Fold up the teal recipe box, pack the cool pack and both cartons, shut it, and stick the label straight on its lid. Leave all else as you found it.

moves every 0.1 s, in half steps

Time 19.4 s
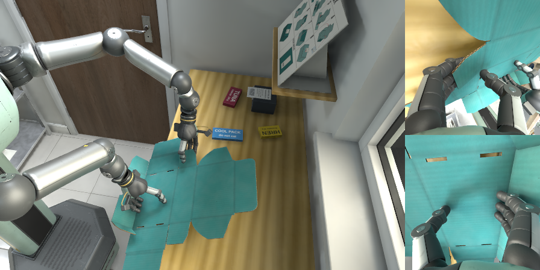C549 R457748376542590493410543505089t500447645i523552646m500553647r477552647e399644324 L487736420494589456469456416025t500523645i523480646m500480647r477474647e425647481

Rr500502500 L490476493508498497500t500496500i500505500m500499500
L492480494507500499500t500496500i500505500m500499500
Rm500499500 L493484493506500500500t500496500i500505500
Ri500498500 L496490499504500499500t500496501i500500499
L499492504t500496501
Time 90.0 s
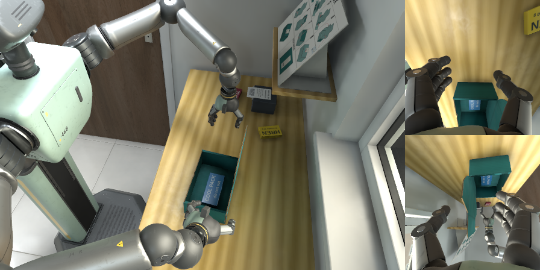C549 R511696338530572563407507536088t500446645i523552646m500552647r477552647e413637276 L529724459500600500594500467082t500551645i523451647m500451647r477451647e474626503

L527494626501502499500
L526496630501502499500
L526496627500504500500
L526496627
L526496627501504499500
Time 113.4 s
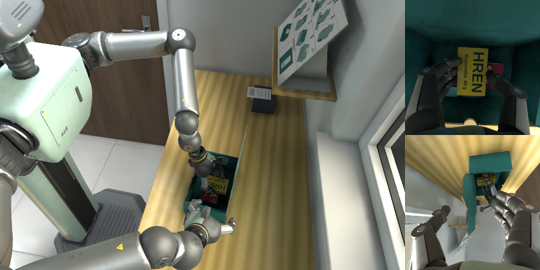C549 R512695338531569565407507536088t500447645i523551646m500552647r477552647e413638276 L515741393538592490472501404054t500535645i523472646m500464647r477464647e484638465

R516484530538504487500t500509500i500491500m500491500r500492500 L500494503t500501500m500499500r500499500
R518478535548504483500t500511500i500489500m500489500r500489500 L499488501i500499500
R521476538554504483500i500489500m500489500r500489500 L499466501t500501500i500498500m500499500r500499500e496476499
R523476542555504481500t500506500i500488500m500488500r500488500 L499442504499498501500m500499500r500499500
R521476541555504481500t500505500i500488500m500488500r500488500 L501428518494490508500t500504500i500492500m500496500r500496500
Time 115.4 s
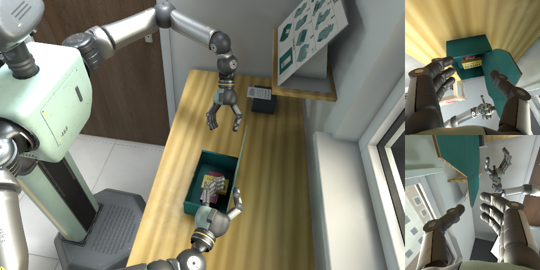C549 R521685354543500590410499543030t500476645i523523646m500523647r477523646e410668276 L525711439498581442592479467069t500544645i523457646m500457647r477457647e465643523

L538458541476466527500
L558444521480478523500
L558446501486492514500
L545458489493500507500
L521474490497500503500
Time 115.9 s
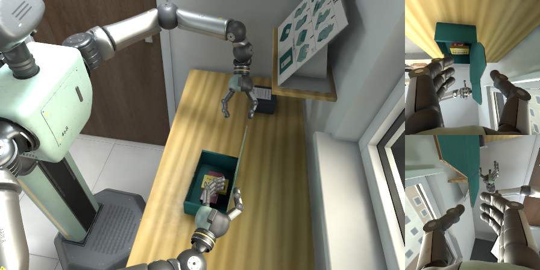C549 R522685354543500590410499543030t500476645i523523646m500523647r477523646e410668276 L538699443495572431598490482069t500544645i523457646m500457647r477457647e469642518

L503488497
hold
hold
hold
hold
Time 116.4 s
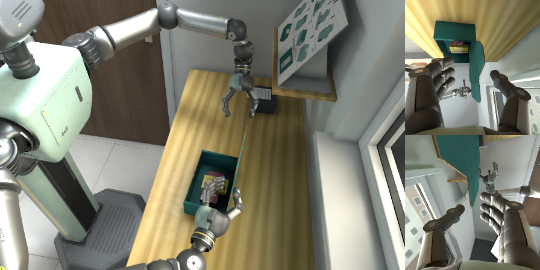C549 R521685354543500590410499543030t500476645i523523646m500523647r477523646e410668276 L539698442495572431598490482069t500544645i523457646m500457647r477457647e469641518

L499500496
R500498500 L496502496
hold
L497498500
hold
hold
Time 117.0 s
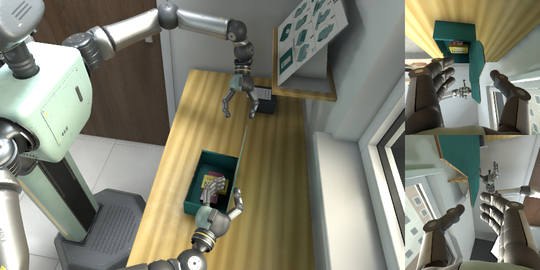C549 R522685354543500590410499543030t500476645i523523646m500523647r477523646e411668276 L539698442495572431598490482069t500544645i523457646m500457647r477457647e469641517

R503498514t500502500i500497500m500497500r500498500 Lt500497500i500503500m500503500r500503500
R509498528t500504500i500495500m500495500r500496500 Lt500493500i500507500m500506500r500506500
R511498534 Lt500490500i500510500m500510500r500509500
R513498532t500504500i500495500m500495500r500496500 Lt500488500i500511500m500511500r500511500
R513498532t500504500i500495500m500495500r500496500 Lt500488500i500512500m500512500r500512500
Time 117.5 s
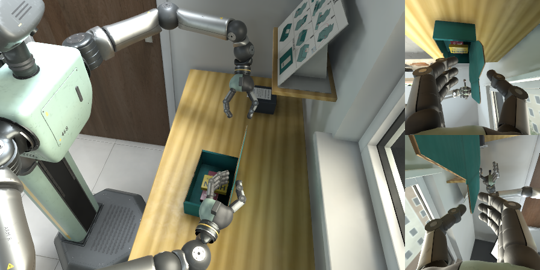C549 R525685360543500590410499543021t500479645i523518646m500518647r477519646e415669279 L539698442495572431598490482052t500536645i523466646m500466647r477466647e469641517

R510498533499500499500t500504500i500495500m500495500r500496500 Li500507500m500507500r500508500
R503500528497498492500t500504500i500495500m500495500r500496500 Lt500493498m500504499r500504499
R494500523493496482500t500504500i500495500m500495500r500496500 Lt500499500m500502500r500501500
R483502517489494466500t500504500i500495500m500495500r500496500e511496506 Lt500497500i500504500m500504500r500504500
R472502511484492451500t500504500i500495500m500495500r500496500e503494500 Lt500493498i500504499m500504499r500504499
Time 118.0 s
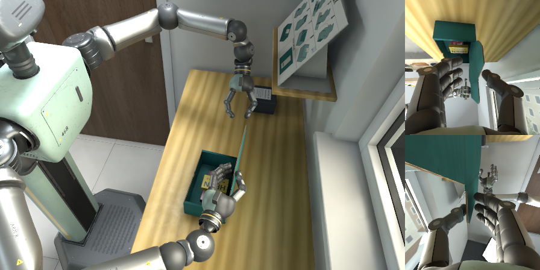C549 R525686368540498591410514540009t500484645i523511647m500511647r477513646e418670281 L539698442495572431598490482035t500527645i523474646m500474647r477474647e469641517

R465506507481490442500t500504500i500495500m500495500r500496500e503494500 Lt500483495i500509498m500509498r500509498
R465508507480490441500t500499500i500498500m500495500r500496500 L497498500t500499500i500501500m500501500r500502500
R467512507479492439500i500500499r500496500 Lt500497500i500502500m500502500r500502500
R469516509477492441500r500496500 Lt500507503i500498501m500497501r500498501
R472520509476492442500r500496500
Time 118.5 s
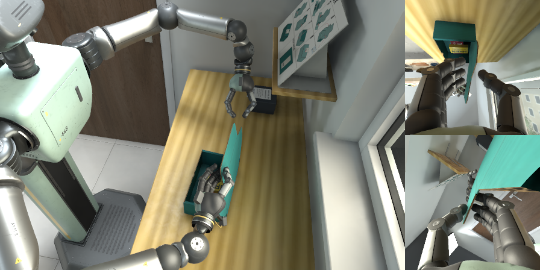C549 R516688370531496595430566526006t500481646i523512647m500505647r477508646e418667280 L539698442495572431598490482024t500520644i523478646m500479646r477479646e469641517

R473522507474492441500t500508497i500495498m500497498r500499499
R476526507473494442500t500518492i500489496m500493496r500495497
R479528507473494442500t500528487i500484494m500488494r500491495
R482532504472496443500t500529485i500483493m500489495r500490495 Lr500499500
R486530503473498442500t500525487i500482492
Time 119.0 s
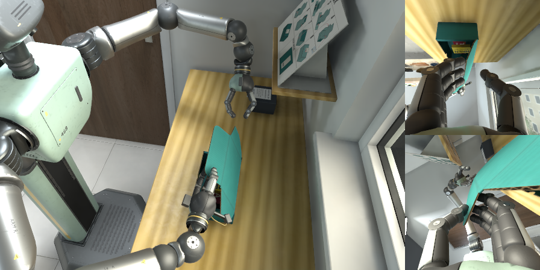C549 R510695372526504597475597502000t500485644i523512648m500502645r477499642e418662279 L539699442495572431598490482029t500524645i523478646m500477646r477478646e469641517

R486528503472500441500t500523489i500481492m500488494r500497499
R487526501472500441500t500522489m500487494e506474500
R494524500472502441500m500486493
R501524499472504441500
R504524499472504441500
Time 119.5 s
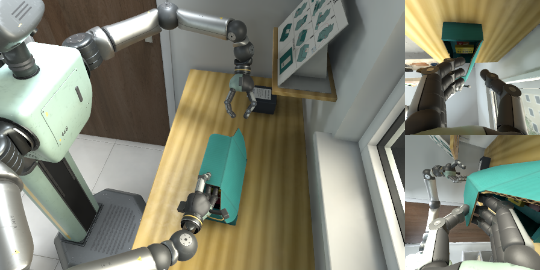C549 R509703372532514594528593477000t500487644i523510647m500502645r477497641e418656278 L539698442495572431598490482030t500524645i523478646m500477646r477477646e469641517

R508522497473506442500
R511520497473508442500t500521490i500486493r500497498
R511518497474508443500
R510514496479506453500
R508510497486506466500e508504506
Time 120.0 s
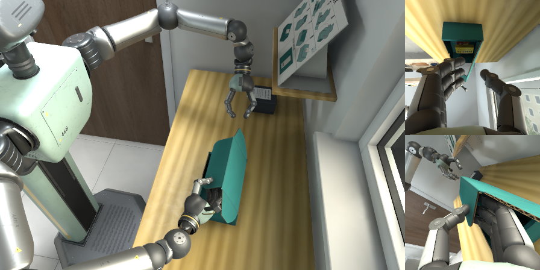C549 R512707371543516589564564457000t500487643i523508647m500502645r477498642e419655279 L539698442495572431598490482030t500524645i523478646m500477646r477477646e469641517

R504506499493504482500i500488494m500485492r500495497e508502506
hold
hold
Rt500520491r500494496
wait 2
L497496500
hold
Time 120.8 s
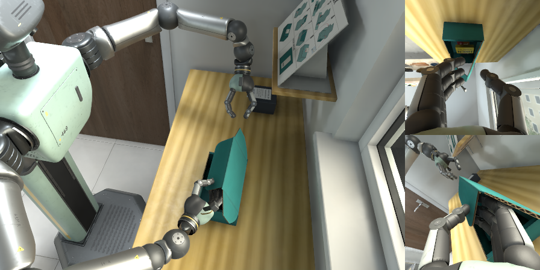C549 R513709371547515587569555454000t500487644i523508647m500502645r477499642e420655279 L539698442495572431598490482030t500524645i523478646m500477646r477477646e469641517

Rt500519491r500492496
hold
hold
R494494500506498514500t500510496i500494497m500492496r500496498
R493488501511496531500t500501500i500499500m500499500r500501500
R492482503518496544500t500499500i500501500m500501500
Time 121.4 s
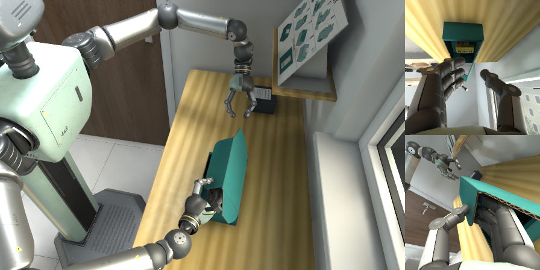C549 R512707371542516589561568459000t500486644i523509647m500503646r477499642e419655279 L539698442495572431598490482030t500524645i523478646m500477646r477477646e469641517

R492478503523496551500r500501500
R492476503524494555500t500500499i500501500m500501500r500501500
R493474501526494557500t500499500r500502500
R496474499526496557500t500495500i500505500m500505500r500506501
R500474497527498555500t500490500i500512499m500513500r500515503
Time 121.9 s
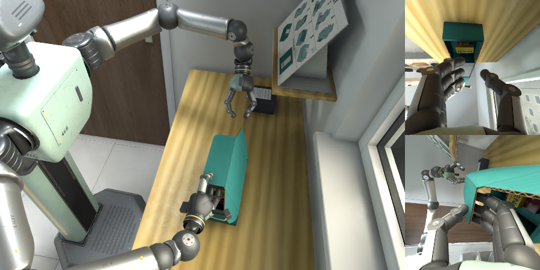C549 R511701371530514594518596480007t500482644i523512647m500507646r477503643e419656279 L539698442495572431598490482030t500524645i523478646m500477646r477477646e469641517

R501472496527498555500t500485500i500513499m500516500r500519503
R501472490527498555500t500486500i500509500m500514501r500516503 L499500499
R500472469527500555500t500491500i500504500r500510502 L508506489
R497474446524504555500t500499500r500505501 L520512477
R498480434519510555500t500503501 L525514472
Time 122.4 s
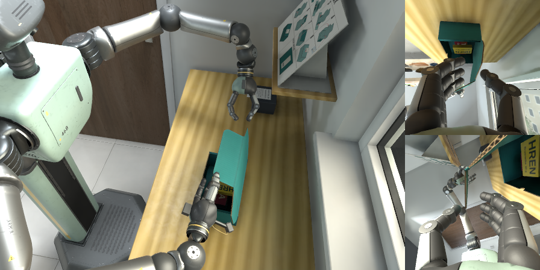C549 R511694363527505596467594504036t500469644i523523647m500522647r477522646e416661278 L542700439495572431598490482030t500524645i523478646m500477646r477477646e471641514

R500488438511514557500t500505500e472490483 L523512474
R503498455499520555500t500504500r500501500 L511506486
R507504470487524552500t500504500
R507508476483528554500
R508510477483528554500
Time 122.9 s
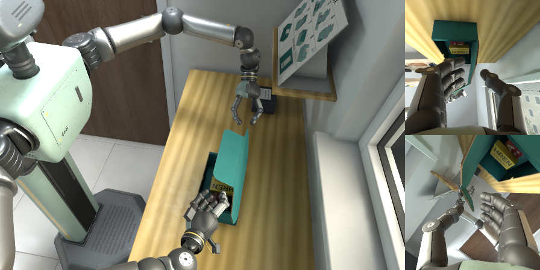C549 R513695352539527588426566513031t500474645i523523647m500522647r477523646e408654273 L544702436495572431598490482030t500524645i523478646m500477646r477477646e474642509

R510512476482526552500
R510512476482526552500
R510510476483528554500
R511510477483528551500
R510510479483524548500
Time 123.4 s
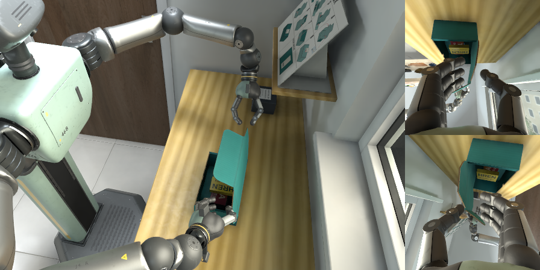C549 R517699345539559571408527527030t500475645i523523647m500522647r477523646e412644275 L545702436495572431598490482030t500524645i523478646m500477646r477477646e474642509

R508510480485522544500e548460531
R507506487490516533500e541464530
R504502493494510520500e530480521
R499500496496504510500
hold
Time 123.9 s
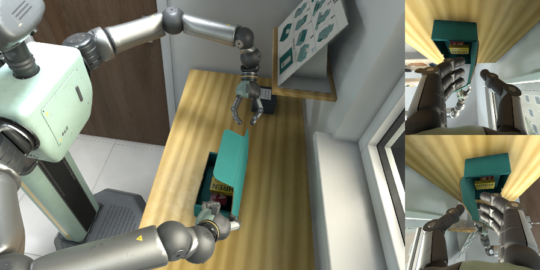C549 R518701342531571563407509536030t500475645i523523647m500522647r477523646e419637280 L545702436495572431598490482030t500524645i523478646m500477646r477477646e474642510

hold
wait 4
R497498503
hold
hold
hold
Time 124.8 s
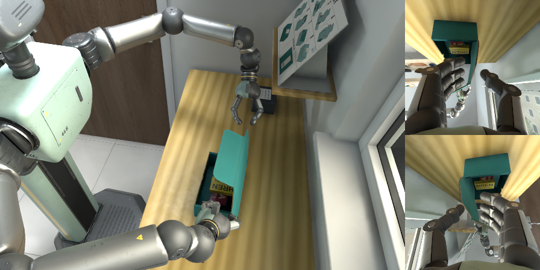C549 R518701342531571563407509536030t500475645i523523647m500522647r477523646e420637280 L545702436495572431598490482030t500524645i523478646m500477646r477477646e474642510

R504506504497498489500 L494508494497498492500
R513514507496498479500 L493516490496494482500
R516520510494498475500 L493522487493492476500
R516520513493496476500 L493520484493492476500
R511514508496498484500 L496512490496494484500
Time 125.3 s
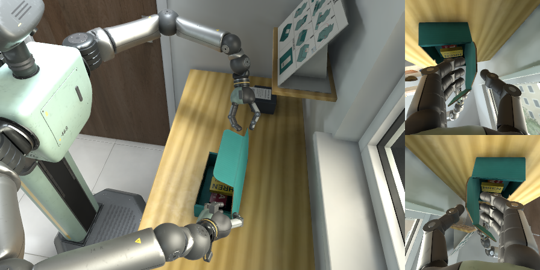C549 R522705344542568560409527532030t500475645i523523647m500522647r477523646e419641279 L544707433510568428596473488030t500524645i523478646m500477646r477477646e468649520

hold
hold
hold
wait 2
Rt500503500i500497500m500496500r500497500 Lt500496500i500503500m500503500r500503500
Rt500504500i500495500m500495500r500496500 Lt500495500i500504500m500505500r500505500
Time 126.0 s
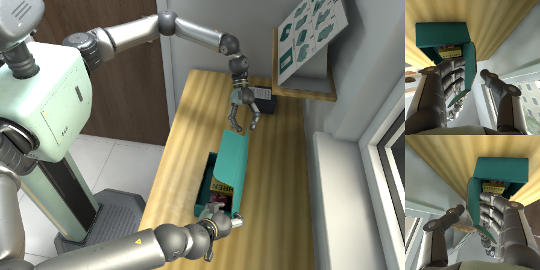C549 R523706345543567560410528533030t500475645i523523647m500522647r477523646e419642279 L544707433512568428595472489030t500524645i523478646m500477646r477477646e467650521

Rt500504500i500495500m500495500r500496500 Lt500494500i500504500
Rt500504500i500495500m500495500r500496500 Lt500495500i500504500m500505500r500505500
Rt500504500i500495500m500495500r500496500 Lt500495500i500504500m500505500r500505500
Rt500504500i500495500m500495500r500496500 Lt500495500i500504500m500505500r500505500
Rt500504500i500495500m500495500r500496500 Lt500495500i500504500m500505500r500505500
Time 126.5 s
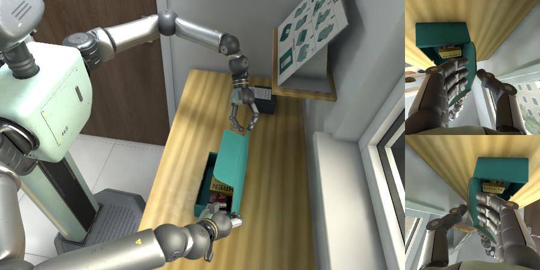C549 R523706344543567560410528533017t500481645i523516647m500515647r477517646e419642279 L544707433512568428595472489015t500517645i523483646m500484646r477484646e467650521

Rt500504500i500495500m500495500r500496500 Lt500495500i500504500m500505500r500505500
Rt500504500i500495500m500494500r500496500 Lt500494500i500504500m500505500r500505500
Rt500504500i500495500m500494500r500495500 Lt500494500i500504500m500505500r500505500
Rt500504500i500495500m500494500r500495500 Lt500494500i500504500m500505500r500505500
Rt500505500i500495500r500495500 Lt500499499i500504500m500505500r500505500
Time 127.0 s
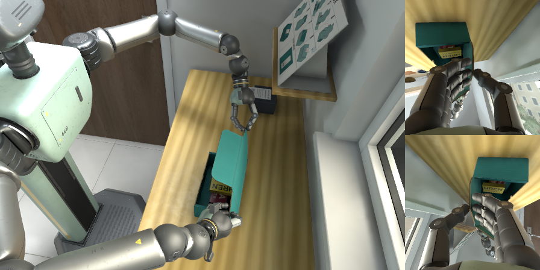C549 R523706344543567560410528533003t500486645i523508647m500506647r477510646e419642279 L544707433512568428595472489001t500510645i523490646m500491647r477492647e467650521

Ri500496500r500495500 Li500504500m500501500r500504500
Rt500501500i500499500r500498500 Lt500501499i500504500m500500499
Rt500504498i500498499m500495498r500499499 Lt500498499i500499500m500502499r500501500
Rt500509496i500496498m500493497r500497498 Lt500492498i500501499m500504499r500502499
Rt500512494i500495497m500491496r500495497 Lt500488495i500503498m500507498r500504498
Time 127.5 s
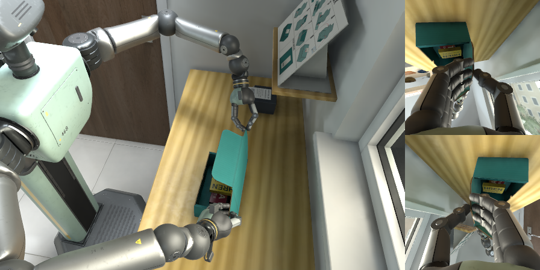C549 R523706344543567560410528533000t500488645i523504646m500505647r477506646e419642279 L544707433511568428595472489000t500510645i523493646m500492647r477495647e467650521

Rr500496498 Lt500486494i500505498m500508497r500506497
R500502503499500499500t500511495i500496498m500490495r500496498 L497504494499498499500t500488494m500509496
R506510508499500496500r500496499 L497510489499498496500m500510496
R510516516m500490496 L499518482
R513522521500498497500r500498499 L500522475r500503499
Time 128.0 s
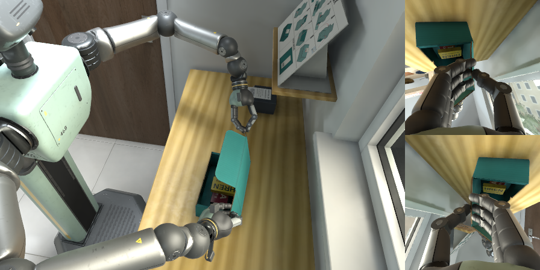C549 R524707345545567560411530533000t500489644i523503645m500505647r477504645e420642279 L544708432514567427595470490000t500507644i523497644m500492647r477498645e467651521

R516528527 L503526469500500500500m500511495r500501500
R514528528 L504524467t500492497r500501500
R507522521500504503500t500509497i500493497r500499500 L500512477500498500500
R496512516501510504500 L490506487500492503500m500515494
R486506511504518507500t500508497i500489495 L483506492500486508500
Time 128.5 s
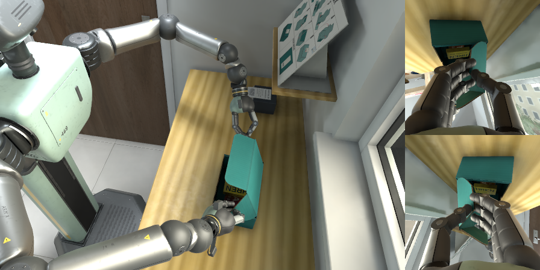C549 R527711349546567559411529536000t500490643i523504646m500506648r477502644e423645281 L545712427516567428595471494000t500506643i523497644m500489648r477500644e468654519

R482508513506526511500i500492496m500488494 L479508493500478511500
R479508516507532513500 L476508496500474514500
R475510517509532514500i500499500 L472510497499472516500
R473510518510532516500 L469512494497470517500e486506517
R475512520511532514500e496504496 L469514492496468518500t500493497m500514493r500502499
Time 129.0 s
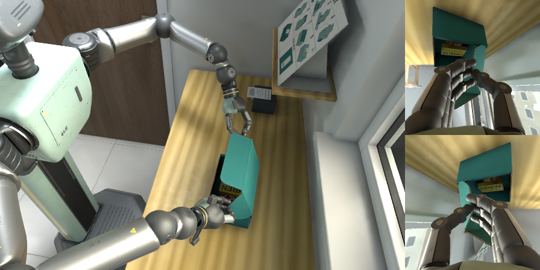C549 R522711352555568549425515564000t500490643i523498644m500506647r477502644e418646278 L540712427527568432596483521000t500507644i523497644m500492647r477499645e464655525

R476514521513532513500 L469514492494468520500
R477514526513532513500 L469516489493468518500
R479514527516532513500r500498499 L469516486492468520500m500511495
R480516528517530514500m500490496r500497499 L469518483492470520500
R482516530518530513500 L470518482490470518500
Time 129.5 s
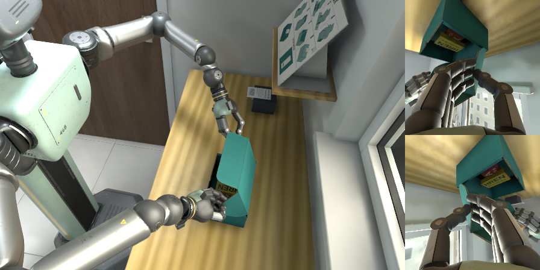C549 R517712356562567540447498585000t500489644i523499644m500504647r477504645e417648277 L534712426537567436586500550000t500510644i523497644m500494646r477498645e460656529

R482516530520530511500m500491496r500496498 L470518479487470518500t500487495m500507497r500503499
R483516531518530510500t500512496m500492497r500498499 L470518479486470520500
R486516531520530508500e517512508 L476518482486470520500
R487516533523530508500e517512508 L476518482484470518500
R489514528521530507500 L476518479483470517500
